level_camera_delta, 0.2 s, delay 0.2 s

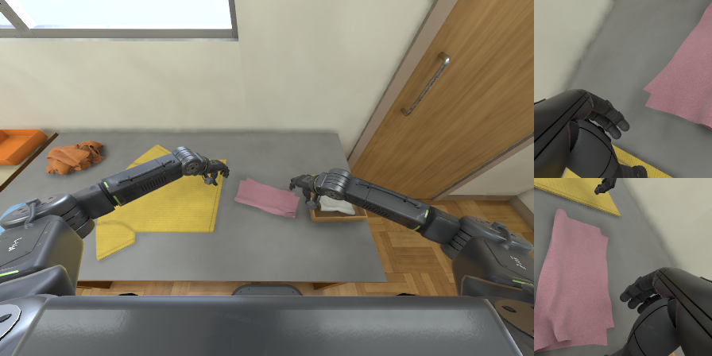R 121 579 335, 0 100 0, -60 0 80, 66, tips 12 0 104, 17 79 106, 4 78 105, -10 79 102, -23 80 90. L -188 593 414, -5 100 -7, -57 -8 -82, 40, tips 12 -13 104, 18 -66 105, 3 -66 105, -11 -65 102, -23 -67 92. Base. Head 0 54. Camera 1445, 0 82 58, 100 0 0

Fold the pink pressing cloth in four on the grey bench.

R467503507500485500501t500500500i500500500m500500500r500501500l500500500 L500500500500500500501t500500500i500500500m500500500r500500500l500500500 B500500500
